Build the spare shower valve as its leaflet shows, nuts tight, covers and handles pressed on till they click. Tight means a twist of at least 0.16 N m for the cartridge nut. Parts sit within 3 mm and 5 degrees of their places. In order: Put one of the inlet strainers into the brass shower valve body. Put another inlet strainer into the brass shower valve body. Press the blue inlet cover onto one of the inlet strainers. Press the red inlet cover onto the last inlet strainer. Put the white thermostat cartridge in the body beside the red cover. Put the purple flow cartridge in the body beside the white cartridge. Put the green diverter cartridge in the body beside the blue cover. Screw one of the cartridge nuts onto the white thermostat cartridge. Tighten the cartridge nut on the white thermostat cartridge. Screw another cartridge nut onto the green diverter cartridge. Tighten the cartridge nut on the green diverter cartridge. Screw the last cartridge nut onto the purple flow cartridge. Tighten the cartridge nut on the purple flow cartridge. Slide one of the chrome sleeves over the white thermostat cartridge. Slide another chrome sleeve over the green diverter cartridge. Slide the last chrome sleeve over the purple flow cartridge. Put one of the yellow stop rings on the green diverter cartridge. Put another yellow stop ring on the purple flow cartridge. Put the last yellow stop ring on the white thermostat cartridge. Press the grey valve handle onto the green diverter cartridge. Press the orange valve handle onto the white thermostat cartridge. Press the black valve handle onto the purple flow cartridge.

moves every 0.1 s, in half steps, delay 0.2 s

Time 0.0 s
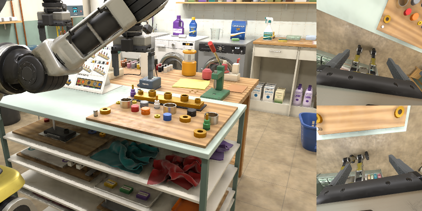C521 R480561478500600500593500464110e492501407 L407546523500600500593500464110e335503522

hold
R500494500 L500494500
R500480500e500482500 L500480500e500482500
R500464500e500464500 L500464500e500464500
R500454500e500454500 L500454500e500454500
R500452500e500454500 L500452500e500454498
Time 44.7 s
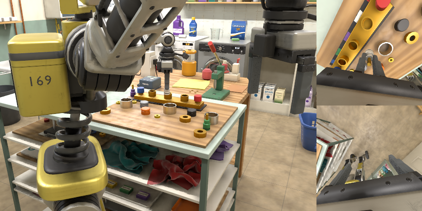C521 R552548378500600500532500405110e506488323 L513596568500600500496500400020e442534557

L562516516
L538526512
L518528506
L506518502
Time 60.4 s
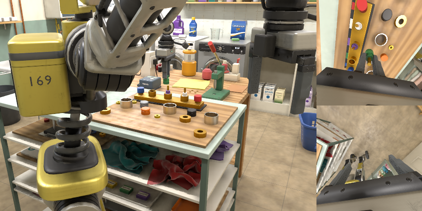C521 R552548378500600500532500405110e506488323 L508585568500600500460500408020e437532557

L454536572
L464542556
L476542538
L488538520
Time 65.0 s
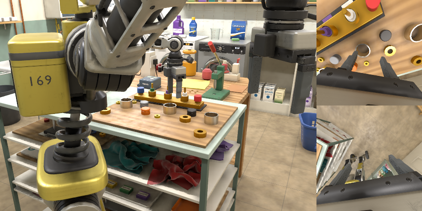C521 R553548378500600500532500405110e506487323 L519600544500600500544501410066e448537556

L528540450498472498500e540520488
L516536470500482498500
L508526486500490500500
hold
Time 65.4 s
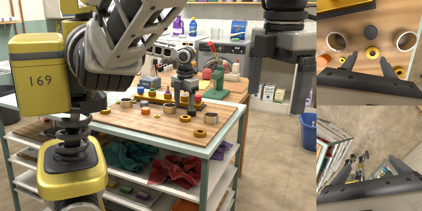C521 R553548378500600500532500405110e506488323 L526608530499600500566501425066e460542553

L500502500500498500500
hold
hold
L500516500
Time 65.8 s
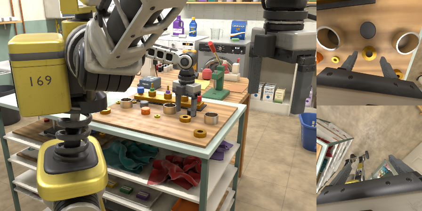C521 R553548378500600500532500405110e506488323 L528613527499600500571501430066e462544552

L500532500
L500536500
L500528502
L500516500
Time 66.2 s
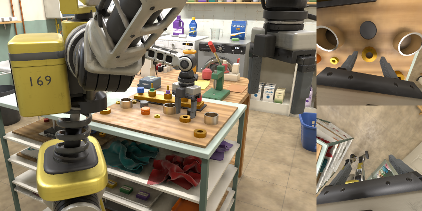C521 R552548378500600500532500405110e506488323 L528616527500600500571501430066e462545552

hold
hold
hold
L500500500500500498460
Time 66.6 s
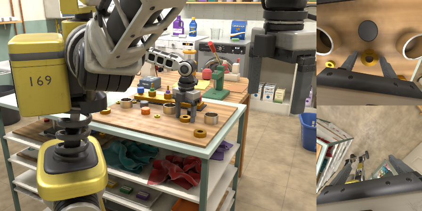C521 R553548378500600500532500405110e506488323 L528620528500600500571500430066e463546551

L500500500500500498460
L500500500500500500460
L500500500500500502490
L500490500500494500490
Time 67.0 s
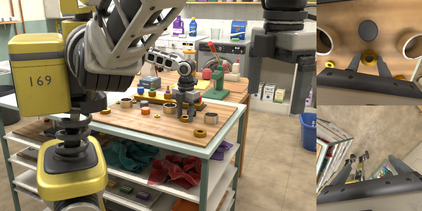C521 R552548378500600500532500405110e506488323 L528620528500600500571500430046e462546552

L500472502500482500490
L500448506500464500500
L502426512500444500500
L502414526500426500500
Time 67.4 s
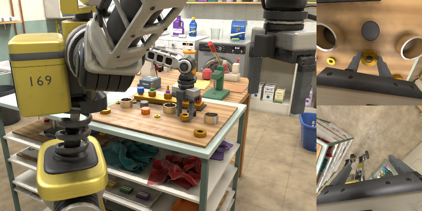C521 R553548378500600500532500405110e506488323 L528616528500600500578500437046e462546552

L502414540500414500500
L502424558498406500500e484470508
L504438570498404500500e488472506
L506456580500406500500e492480504
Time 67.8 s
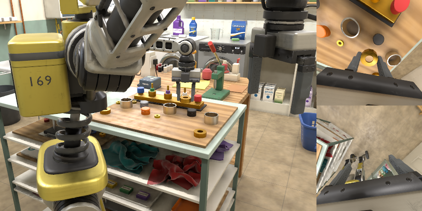C521 R553548378500600500532500405110e506488323 L528599534500600500599500488046e459541554

L506472588502406500500
L507486592502408500500
L507498594500412500500
L504508584500422500500
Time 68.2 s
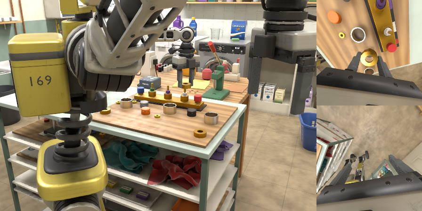C521 R553548378500600500532500405110e506488323 L530590552500600500583500556046e457536554

L504516570502436500500
L504520552502454500500
L504520536502468500500
L502516520502482500500
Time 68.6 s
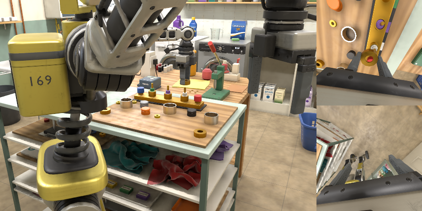C521 R553548378500600500532500405110e506488323 L531592569500600500543501590046e460537554

L500508508500492500500
hold
hold
hold
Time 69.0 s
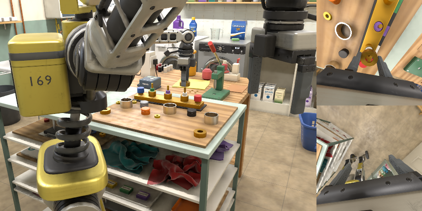C521 R553548378500600500532500405110e506488323 L531595573500600500531500595046e462538553

hold
L500520498
L500540498
L500550498
L500546500e498510496
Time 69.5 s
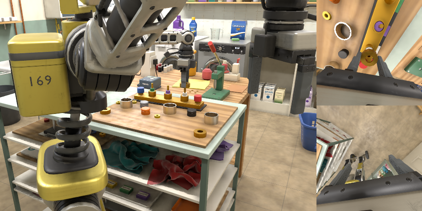C521 R552548378500600500532500405110e506488323 L531598572500600500532500595046e462539553

L500534500e500504498
L500522500
L500516500
L500516500
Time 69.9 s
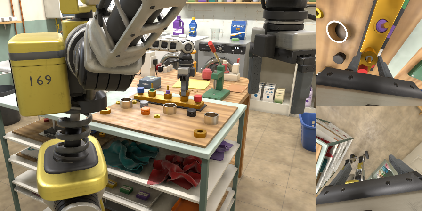C521 R553548378500600500532500405110e506488323 L531606572500600500532500595046e462541552

L500512500
hold
hold
L500506500500544500500
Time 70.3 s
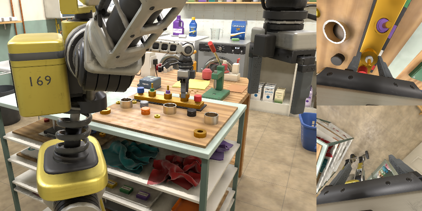C521 R552548378500600500532500405110e506488323 L531609572500600500532500595046e463542552

L500506500500586500500
L500506500500604500500
L500506500500608500500
L500506500500608498500e500494502
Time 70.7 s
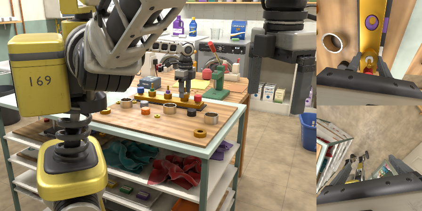C521 R552548378500600500532500405110e506488323 L531609572500600500566500575046e463543552

L500506500500606498500
L500506500500606500500
L500506500500608500500
L500506500500608498500
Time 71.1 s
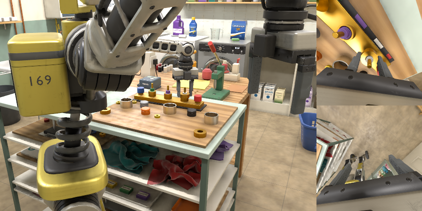C521 R552548378500600500532500405110e506488323 L531609572500600500600500508046e463542552

L500506500500608498500
L500506500500608500500
L500506500500606500500e498496500
L498506500500606500500
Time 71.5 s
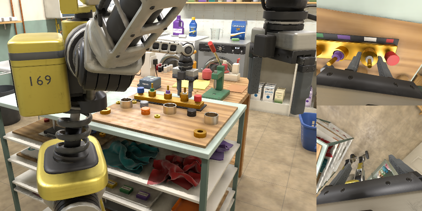C521 R552548378500600500532500405110e506488323 L531609572500600500576500435046e463542552

L498506500500608500500
L498506500500608500500
L498506500500606500500
L498506500500606500500e502496502
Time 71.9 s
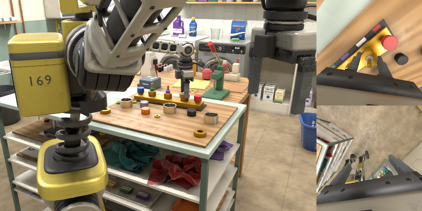C521 R552548378500600500532500405110e506488323 L531609572500600500508500400046e463542552

L498506500500608500500
L498506500500608500500
L498506500500606500500
L498506500500606500500
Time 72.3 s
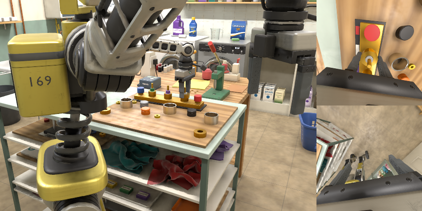C521 R552548378500600500532500405110e506488323 L531609572500600500436500423046e463541552

L498506500500608500500e498498500
L498506500500608500500
L500506500500606500500
L500506500500606500500
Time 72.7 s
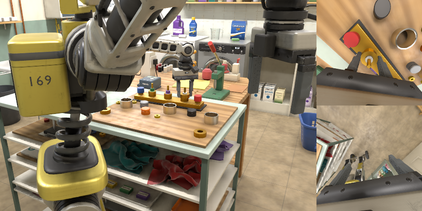C521 R553548378500600500532500405110e506488323 L531609572500600500401500490046e463541552

L500506500500608500500
L498506500500608500500e502494502
L498506500500600500500
L500506500500564500500
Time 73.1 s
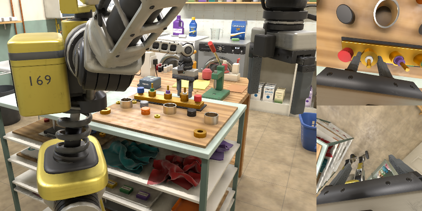C521 R552548378500600500532500405110e506488323 L531609572500600500422500563046e463542552

hold
L500506500500506500500
hold
hold
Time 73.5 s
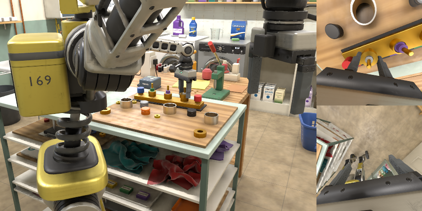C521 R552548378500600500532500405110e506488323 L531609572500600500450500587046e463541552

L500500500
hold
hold
hold
L500500500500500500514
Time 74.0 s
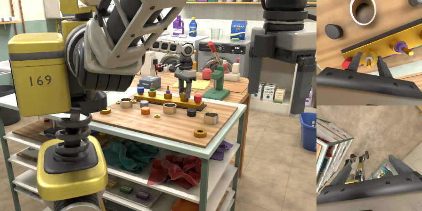C521 R552548378500600500532500405110e506488323 L531609572500600500451500587046e463541552

L500500500500500500513
hold
hold
L500502500500496500500
L500502500500464500500
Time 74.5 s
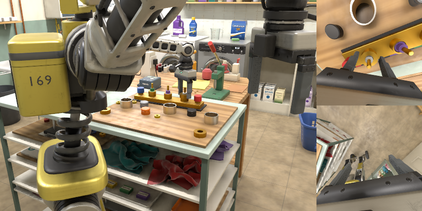C521 R553548378500600500532500405110e506488323 L531609572500600500451500587059e463541552

L500504500500424500500
L498504500500400500500
L498502500500394500500
L500500500500394500500e498498500
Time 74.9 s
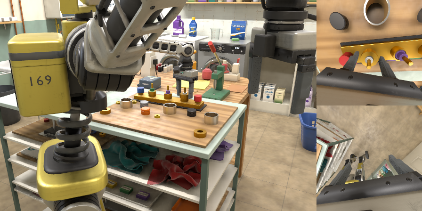C521 R553548378500600500532500405110e506488323 L531610572500600500423500564059e463541552

L500500500500394500500
L500498500500394500500
L500500500500394500500
L500500500500394500500e500500500
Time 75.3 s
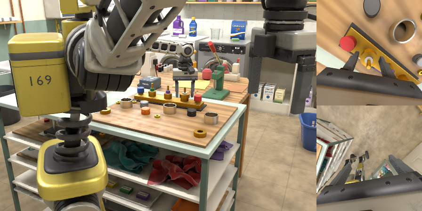C521 R553548378500600500532500405110e506488323 L531610572500600500400500491059e463541552

L500500500498394500500
L500498500498392500500
L500500500500392500500e500498500
L500500500500394500500
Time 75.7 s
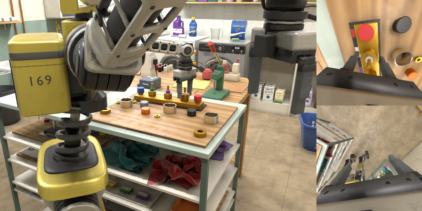C521 R553548378500600500532500405110e506488323 L531609572500600500436500423059e463542552

L500500500500394500500
L500500500498394500500
L500498500498394500500e500500500
L500500500500394502500
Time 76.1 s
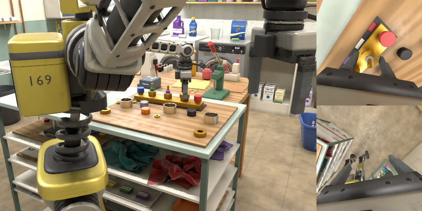C521 R553548378500600500532500405110e506488323 L531610572500600500509500400059e462542552

L500500500500394500500
L500500498500394500500e498500500
L500500500500392500500
L502500500500394500500
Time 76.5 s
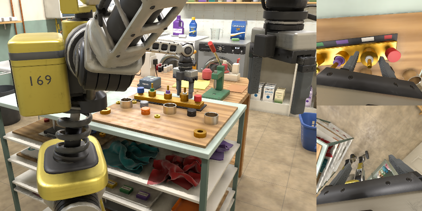C521 R553548378500600500532500405110e506488323 L531609572500600500577500436059e463543552

L500500500500394500500e498500500
L500500500500394500500
L500498500500396500500
L500500500500428500500
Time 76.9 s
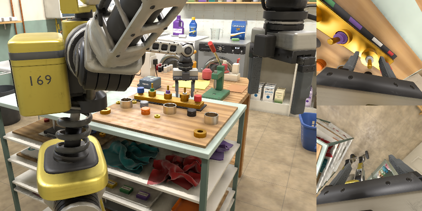C521 R553548378500600500532500405110e506488323 L531609572500600500600500509059e463543552

L500500500500470500500
hold
hold
L500500500500500500460
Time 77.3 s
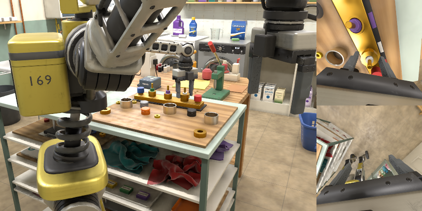C521 R553548378500600500532500405110e506488323 L531609572500600500587500549059e463543552

L500500500500500500460
L500500500500500500460
L498500500500502500490
L498500500500518500490
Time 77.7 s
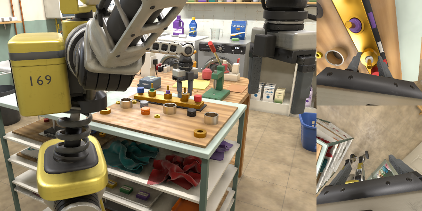C521 R553548378500600500532500405110e506488323 L531609572500600500587500549046e463543552

L498500500500556500490e500492502
L500500500500590500500
L500500500500606500500
L498500500500608500500
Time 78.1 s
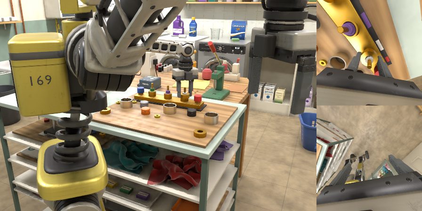C521 R553548378500600500532500405110e506488323 L531609572500600500597500524046e463543552

L498500500500608500500
L498500500500608500500
L498500500500608500500e502492502
L498500500500606500500
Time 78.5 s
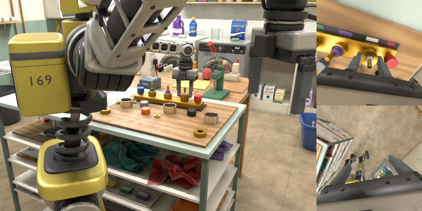C521 R553548378500600500532500405110e506488323 L531609572500600500585500448046e463543552

L498500500500606500500
L498500500500608500500
L498500500500608500500
L498500500500608500500
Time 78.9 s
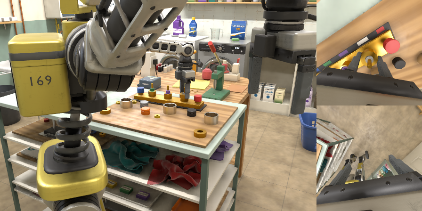C521 R553548378500600500532500405110e506488323 L531609572500600500523500403046e463542552

L498500500500608500500e498496500
L498500500500606500500
L498500500500606500500
L498500500500608500500
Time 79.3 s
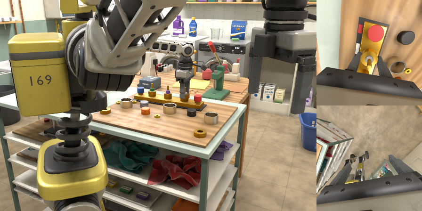C521 R553548378500600500532500405110e506488323 L531609572500600500446500416046e463542552

L498500500500608500500e502492502
L498500500500608500500
L498500500500608500500
L498500500500606500500
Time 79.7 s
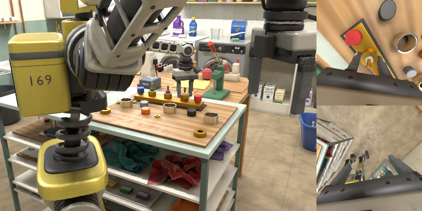C521 R553548378500600500532500405110e506488323 L531609572500600500402500479046e463541552

L498500500500606500500
L498500500500608500500
L498500500500608500500
L498500500500590500500e496494500
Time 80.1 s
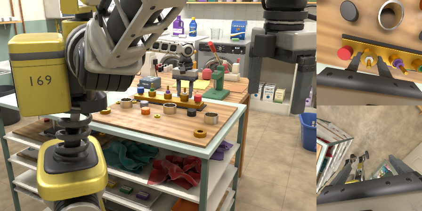C521 R553548378500600500532500405110e506488323 L531609572500600500416500554046e463541552

L500500500500550500500
hold
L498500500500502498500
hold
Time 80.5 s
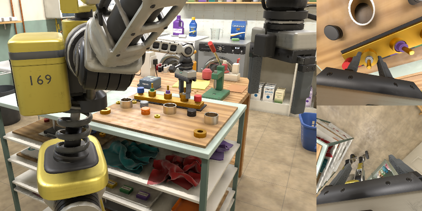C521 R553548378500600500532500405110e506488323 L531609572500600500454500589046e463541552

L498500500500500500500
L500500500500500500514
L500500500500500500513
hold
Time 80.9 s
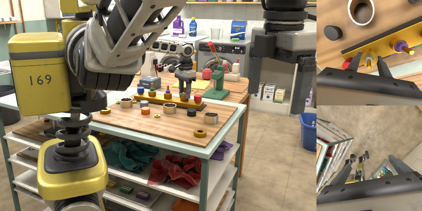C521 R553548378500600500532500405110e506488323 L531609572500600500454500589046e463541552

hold
L500500500500484500500
L500500500500444500500
L500500500500408500500
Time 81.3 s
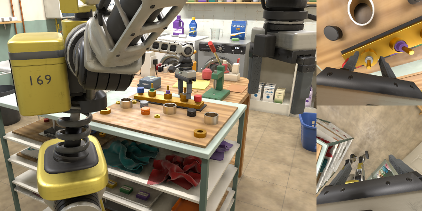C521 R553548378500600500532500405110e506488323 L531610572500600500453500588059e463541552

L500500500500396500500
L500500500500394500500e498500500
L500500500500394500500
L500498500500394500500
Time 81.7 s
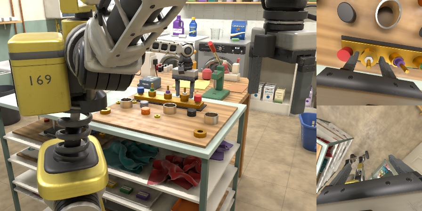C521 R553548378500600500532500405110e506488323 L531610572500600500409500542059e463542552

L500500498498394500500e500496500
L500502498498392500500
L500500502500392500500
L500500500500394500500
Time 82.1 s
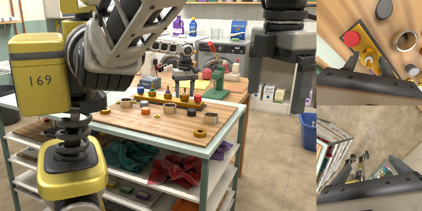C521 R553548378500600500532500405110e506488323 L531610572500600500406500466059e463541552

L500500500500394500500
L500500500500394500500
L500500500500394500500e500498500
L500500500500394500500
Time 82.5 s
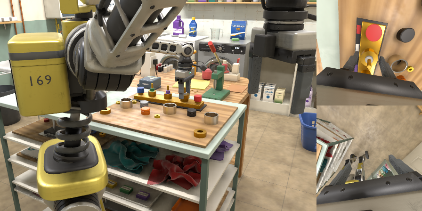C521 R553548378500600500532500405110e506488323 L531610572500600500458500409059e463542552

L500500500500394500500
L500500500498394500500
L500500500498394500500e500498500
L500500500500392500500
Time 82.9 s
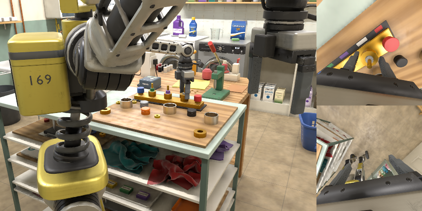C521 R553548378500600500532500405110e506488323 L531610572500600500534500406059e463542552

L500500500500392500500
L500500500500394500500
L500500500500394500500e498500500
L500500500500394500500
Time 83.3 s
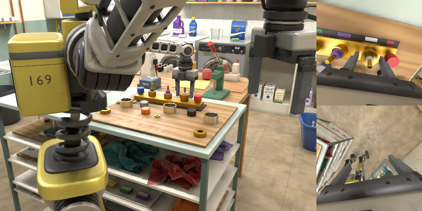C521 R552548378500600500532500405110e506488323 L531610572500600500591500458059e463542552

L500500500498394500500
L500500500498410500500
L500500500500450500500e502492502
hold
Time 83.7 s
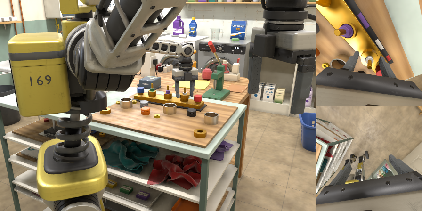C521 R552548378500600500532500405110e506488323 L531610572500600500594500533059e463543552

hold
L500500500500500500500
hold
hold
L500500500500500500460
